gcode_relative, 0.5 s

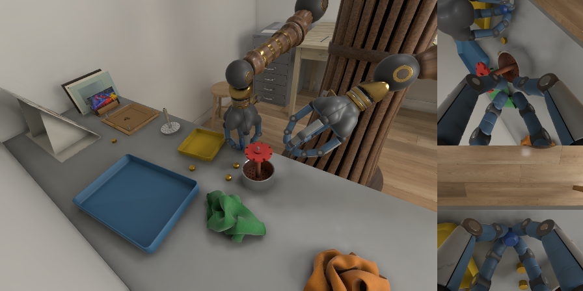R 621 -138 23, -1 0 -100, 57 82 0, 17, tips 0 -18 177, 18 0 178, 0 19 178, -18 0 178. L 620 60 135, 57 -48 -67, -81 -15 -57, 19, tips 0 20 179, 20 0 179, 0 -19 179, -20 0 179. Camera 1059 283 564, -46 -60 -66, -73 68 -12

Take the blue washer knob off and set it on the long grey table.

T1 G91 G1 X0.3 Y0.4 Z-5.2 A0.0 B0.0 C0.0 S2.6
T1 M100 (thumb) 0.0 -4.9 3.8
T1 M100 (index) 6.0 0.0 5.0
T1 M100 (middle) -0.9 6.0 5.9
T1 M100 (ring) -5.9 0.9 5.8
T2 G91 G1 X-4.9 Y2.1 Z20.5 A3.9 B2.0 C-4.1 S19.5
